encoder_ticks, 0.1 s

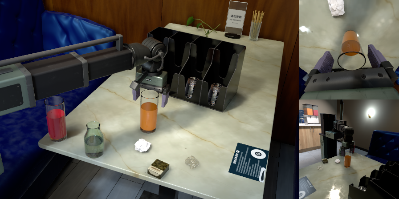R joints 31 137 137 0 -90 -31, 629 -343 135, 0 0 -100, 0 100 0, 94. Torso joints 598. Base. Camera -345 -692 752, 81 29 -51, 37 -93 5
2396,137,137,2048,1024,1700,94,598,0,0,2048

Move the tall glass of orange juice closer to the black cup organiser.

2396,137,137,2048,1024,1700,94,594,0,0,2048
